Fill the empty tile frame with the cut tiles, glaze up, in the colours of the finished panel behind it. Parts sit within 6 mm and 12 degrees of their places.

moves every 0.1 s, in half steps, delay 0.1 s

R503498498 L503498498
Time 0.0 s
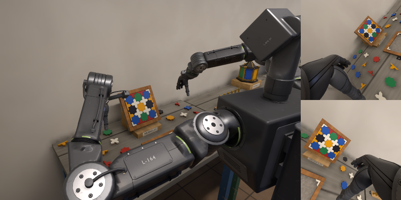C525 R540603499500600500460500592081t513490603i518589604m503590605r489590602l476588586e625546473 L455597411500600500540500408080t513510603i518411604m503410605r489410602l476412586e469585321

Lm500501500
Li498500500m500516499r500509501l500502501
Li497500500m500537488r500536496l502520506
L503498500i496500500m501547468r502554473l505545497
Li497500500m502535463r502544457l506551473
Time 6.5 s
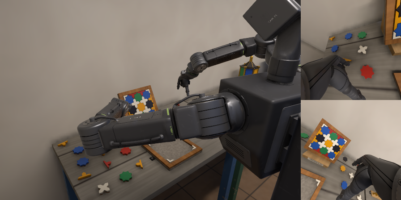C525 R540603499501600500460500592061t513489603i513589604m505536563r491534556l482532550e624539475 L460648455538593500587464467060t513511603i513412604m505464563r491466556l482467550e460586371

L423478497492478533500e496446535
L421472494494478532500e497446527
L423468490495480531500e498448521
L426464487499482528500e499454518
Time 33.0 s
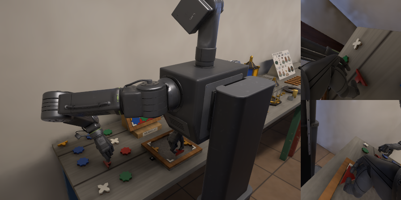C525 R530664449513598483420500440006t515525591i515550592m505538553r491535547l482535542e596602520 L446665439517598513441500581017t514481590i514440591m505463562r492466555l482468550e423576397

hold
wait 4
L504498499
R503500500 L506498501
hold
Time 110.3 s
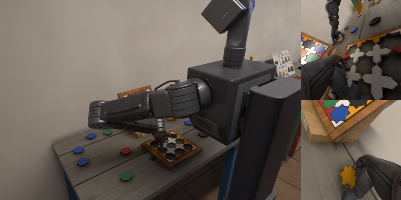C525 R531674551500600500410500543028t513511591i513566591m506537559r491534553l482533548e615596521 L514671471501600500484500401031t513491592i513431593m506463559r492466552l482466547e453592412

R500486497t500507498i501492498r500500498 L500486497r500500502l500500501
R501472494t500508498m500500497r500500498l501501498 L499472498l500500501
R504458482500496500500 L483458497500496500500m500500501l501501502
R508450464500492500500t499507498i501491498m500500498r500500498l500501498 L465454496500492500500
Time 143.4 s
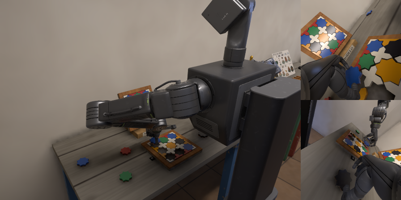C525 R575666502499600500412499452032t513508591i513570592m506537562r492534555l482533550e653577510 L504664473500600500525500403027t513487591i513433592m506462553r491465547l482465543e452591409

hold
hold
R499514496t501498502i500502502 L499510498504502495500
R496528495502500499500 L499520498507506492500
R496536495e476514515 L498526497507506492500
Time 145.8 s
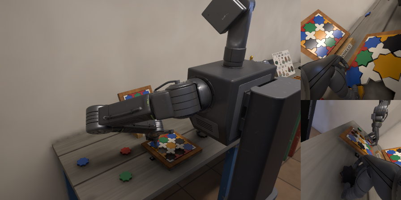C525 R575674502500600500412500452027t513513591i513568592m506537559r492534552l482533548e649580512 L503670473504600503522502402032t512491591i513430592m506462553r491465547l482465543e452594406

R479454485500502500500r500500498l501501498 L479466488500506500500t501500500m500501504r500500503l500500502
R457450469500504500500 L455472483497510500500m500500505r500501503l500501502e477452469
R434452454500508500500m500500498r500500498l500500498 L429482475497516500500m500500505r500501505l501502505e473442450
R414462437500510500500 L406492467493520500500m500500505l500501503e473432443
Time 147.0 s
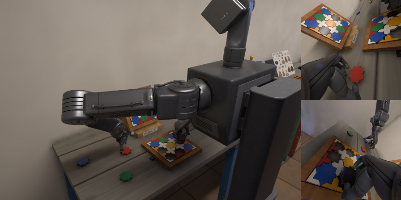C525 R536662476501600500407501464027t513513591i513568591m506538553r492535547l482535543e619596520 L462664458502600491488492401031t513491592i513430591m505464562r491466555l482467549e444570384

R411500436498510501500 L392498465504524502500
R415500438500510500500 L388498459506528501500
R429502448500508500500 L384498454509530498500
R448506459501506502500 L380498452512530499500
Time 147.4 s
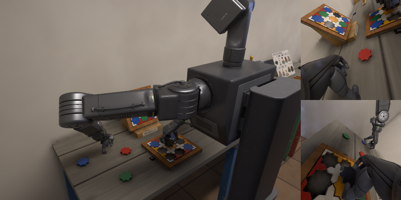C525 R520662465500600500404500470027t513513591i513568591m506538553r492535547l482535543e602606516 L443664452500600492475493404031t513491592i513430591m505464562r491466555l482467550e445572377

R469508475 L386500457512528499500
R486508488 L401500463510524500500
R498506497 L425502473507520500500
L446506480506514501500
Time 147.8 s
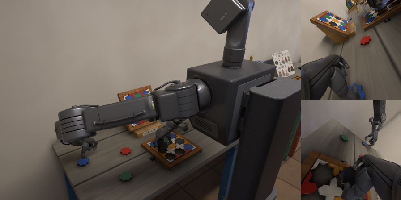C525 R512664460500600500404500473027t513513591i513568591m506538553r492535547l482535543e594610512 L421664445501600499458499409031t513491592i513430591m505464562r491466555l482467550e446581376

L468508487
L482508493501504502500
L495506496498502501500
hold
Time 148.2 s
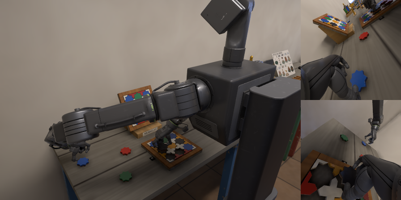C525 R512664460500600500404500473027t513513591i513568591m506538553r492535547l482535543e594610512 L415666443501600501454501411031t513491592i513430591m505464562r491466555l482467550e447583379

hold
hold
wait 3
R503498500 L506496501
R504498502
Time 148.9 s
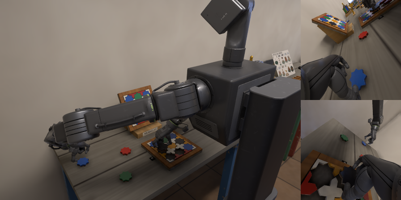C525 R512664460500600500404500473027t513513591i513568591m506538553r492535547l482535543e594610512 L415666442501600500453500412031t513491592i513430591m505464562r491466555l482467550e447583379

hold
hold
hold
R504510499496498501500 L506512501t500502501i500498503
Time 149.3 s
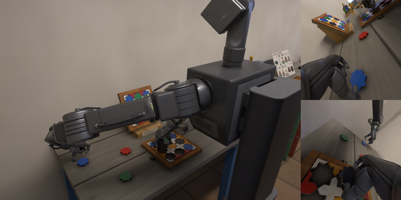C525 R513664460500600500404500473027t513513591i513568591m506538553r492535547l482535543e594610512 L416666443501600500453500412031t513491592i513430591m505464562r491466555l482467550e447583379

R506520501490496503500 L506526501t500502502
R507526502490496503500 L506534501
R505524504 L506532501
R503518500497498502500 L504524499
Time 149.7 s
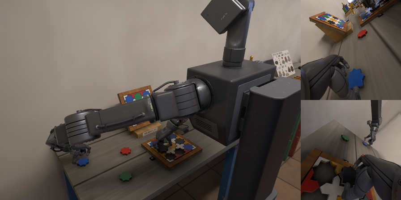C525 R513667460499600496404498471027t513513591i513568591m506538553r492535547l482535543e596611512 L416670443501600500453500412034t513493593i513428594m505464562r491466555l482467550e447586381

R503512498 L504516499
R503508498 L502510499
L502504499
R503500500
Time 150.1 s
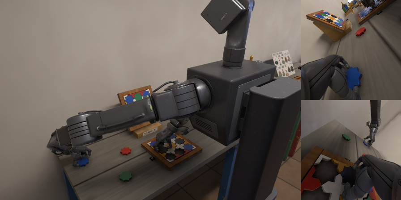C525 R513669460498600495404497471027t513513591i513568591m506538553r492535547l482535543e596612512 L416674443501600500453500412034t513493594i513428594m505464562r491466555l482467550e448588382

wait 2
Rt500504499i500496499 Lt500496497i500505497
Rt500501500i500499500
Rt499499500i500501500 Lt500495498
Rt499498500i500502500 Lt500496499i500503499
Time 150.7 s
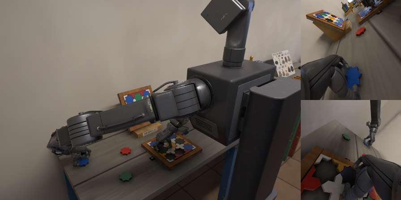C525 R513670460498600495404497471027t513513591i513568592m506538553r492535547l482535543e597612512 L416674443500600500453500412029t513490591i513432592m505464562r491466555l482467550e448588382

Rt500497500i500503501 Lt500498499
Ri500501500 Lt501496499i501505499m500500499r500500499l500500499
Lm500500498r500500497l500500498
Lt500496500i501506499m500500497
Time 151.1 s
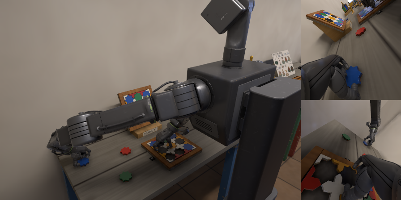C525 R513669460498600495404497471030t512511591i513570592m506538553r492535547l482535543e597612512 L416674443500600500453500412027t513488591i513433591m505464562r491466555l482467549e448588382

R503492500 L503490500t500495499m500500497l500500498
R503480500t500499501 L503478500t500494499i501507498m500500497r500500498l500500498
R508466507t500499501m500499502r500500501l500499501 L512464499501502502500t500493498i501508498m500500497r500500498
R516454518502502499500t500499501m500499506r500498503l501497503 L527452500501504502500i501509498r500500498l501499498
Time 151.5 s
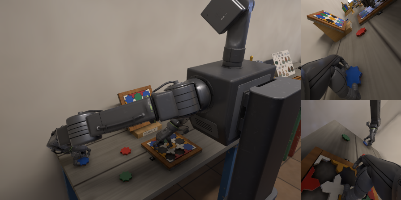C525 R513668460498600495405497470031t513510591i513570592m506538553r492535547l482535543e597611512 L416672443500600500453500412027t513488591i513433592m506464558r492466552l482467547e447588382

R531448539502504496500t500499500m500499507r500499505l500499503 L551448502500510500500m500500497r500500498
R548446562502506493500m500499506r500499503l500499502e544440540 L578448505500516500500
R563456583503506490500m500500504r500500502l500501503 L602460504500522500500m500500498r500499498l500500498
R573472600504506489500r500500502 L621476506500528500500
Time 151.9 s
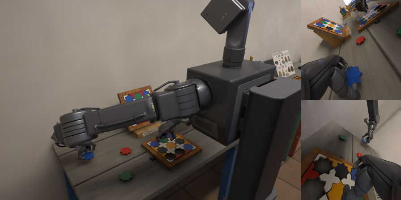C525 R518659468501600496404499473031t513509592i513570592m506536560r492534551l482533546e601605516 L425664443500600500448500415026t514487591i513433592m506464555r492466550l482466545e447581375

R579486608505506486500l500500502 L634490506500530500500
R583494613505508486500r500500502l500500501 L639496507500530500500m500499499r500499499l500499499
R584496614504508489500m500500501r500500502l500500501 L639498507499530498500
R584498614504508495500l500500501 L639498507500532497500
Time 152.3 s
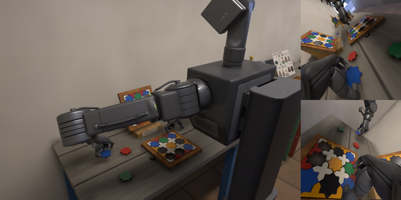C525 R532657486507600499403507477031t513509592i513570592m506537562r492534554l482534548e615594521 L446662444499600500434499425027t514487591i513433592m506463553r492465548l482465543e447578369

R584498614502508499500 L639500507500532497500
R586500613502510503500r500500501l501499501e593448484 L641500506499532498500
R586500613502510506500e586450479 L641500506500530500500e493504535
R587500615502510509500 L639500507500530500500
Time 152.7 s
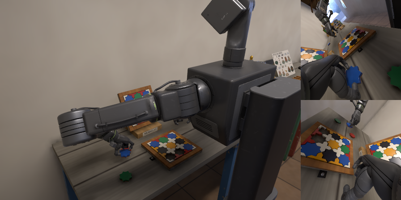C525 R548657507507600500402507482031t513509592i513570592m506536562r492534555l482533550e636583519 L472662445499600500420499439027t514487591i513433592m506463553r492464548l482465543e447579371

R582500611500508510500 L639498507502530499500
R575500601501508512500 L638498505500530497500
R562502584502506509500 L638498505499530498500
R548504562 L638500505499530498500t498494498r500499499e500522587
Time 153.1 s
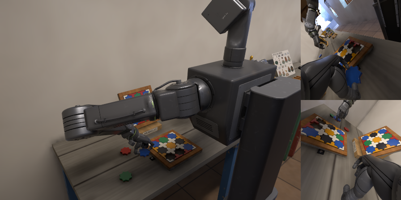C525 R560657525501600499401501487031t513509592i513570592m506536562r492534556l482533550e646578514 L495662447499600500411499454027t514487591i513433592m506463553r492464548l482465543e446581381

R531508539501502502500 L631500506500530500500
R517510520 L620498504502528499500
R509508508 L600500504502522499500
L576504501502516499500
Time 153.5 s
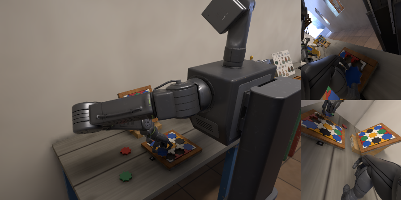C525 R564659530500600499401500488031t513509592i513570592m506536562r492534556l482533550e648578513 L516663448499600500405499469027t513487591i513433592m506463553r492464547l482465543e447586395

L549506499500510500500
L526508498500506500500
L513508498
hold
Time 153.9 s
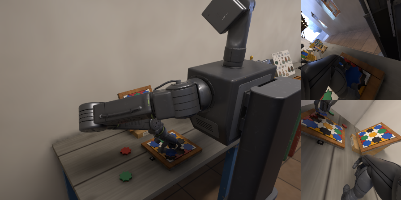C525 R565659531500600500401500488031t513509592i513570592m506536562r492534556l482533550e648578513 L522664448499600500404499474027t512487591i513433592m506463553r492464547l482465543e449588400

hold
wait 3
R498498497 L498500497
L496500495
hold
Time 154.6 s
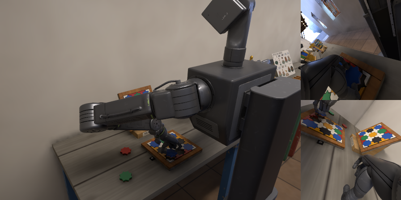C525 R564659531500600500401500488031t513509592i513570592m506536562r492534556l482533550e648578513 L523664448499600500403499474027t512487591i513433592m506463553r492464547l482465543e449589401

hold
hold
hold
L500508497499504496500
L499518498498506494500
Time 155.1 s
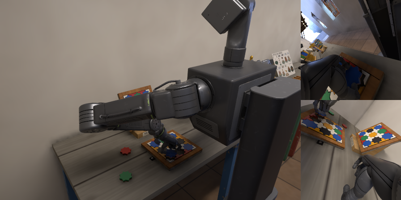C525 R564659530500600500401500488031t513509592i513570592m506536562r492534556l482533550e647578514 L522664448499600500403499474027t512487591i513433592m506463553r492464547l482465543e449589400

L499524498498506494500
L500524500
L502518499
L500512497
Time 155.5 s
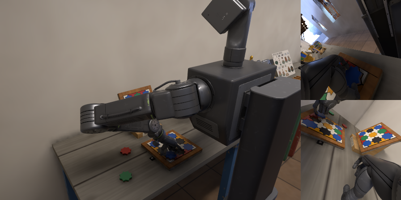C525 R564659530500600500401500488031t513509592i513570592m506536562r492534556l482533550e647578514 L522668448502600499403502477027t512487591i513433592m506463553r492464547l482465543e450590401

L500506497
hold
hold
hold
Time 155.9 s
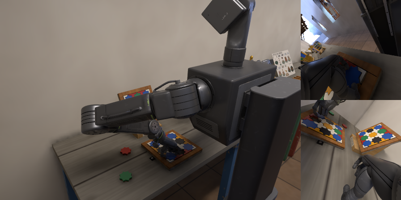C525 R564659530500600500401500488031t513509592i513570592m506536562r492534556l482533550e647578514 L522670448502600499403502477027t512487591i513433592m506463553r492464547l482465543e450591401

Lt500497499i501505499
Lt500499500i500501500
Lt499501500i500499500
Lt499502500i500498500
Lt500503501i500497501m500500501r500500501l500500501
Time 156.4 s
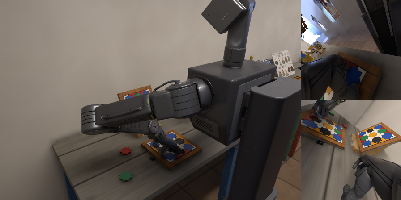C525 R564659530500600500401500488031t513509592i513570592m506536562r492534556l482533550e647578514 L522670448502600499403502477027t512488591i513432592m506463553r492464547l482465543e450591401

Li500498500m500501505r500502503l500501503
Lt501502501m500501506r500501503l500501502
Lt501502500l500501502
L500494497t501502500r500500502
L500480497t501502500l500500501
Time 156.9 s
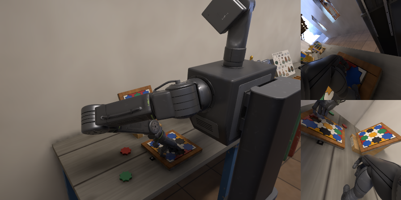C525 R564659530500600500401500488031t513509592i513570592m506536562r492534556l482533550e647578514 L522669448502600499403502477030t512490592i513430592m506464559r492465550l482466545e450591401

L492470493502498499500m500500501l500500501
L481466487500492500500m500500502r500500502l500500501
L459472475500484500500m500500502l500500501e482468446
L437482462500476500500m500500502l500500501e482464419
